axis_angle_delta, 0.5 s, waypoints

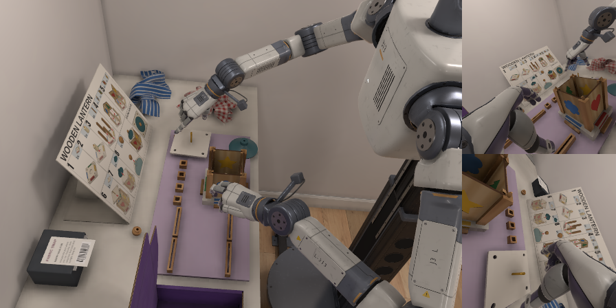R 577 -237 114, 26 -23 -94, 70 71 2, 72, tips 15 -12 123, 15 105 124, 6 44 76, -10 41 70, -21 38 63. L 429 104 161, 17 -42 -89, -88 35 -33, 82, tips 15 2 124, 24 -95 125, 7 -95 125, -10 -40 66, -21 -39 60. Base. Camera 477 733 997, -3 -69 -72, -100 -4 8

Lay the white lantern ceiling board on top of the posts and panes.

right position: -0.1 0.0 -0.7; gripper: 4.4; thumb: 0.0 1.8 0.2; index: 0.0 -2.3 0.1; middle: 0.0 0.0 -0.1; ring: 0.0 0.0 -0.4; little: 0.0 0.1 -0.4
left thumb: 0.0 0.0 0.0; index: 0.0 0.0 0.0; middle: 0.0 0.0 0.0; ring: 0.0 0.0 0.0; little: 0.0 0.0 0.0
base: 0.0 0.0 0.0
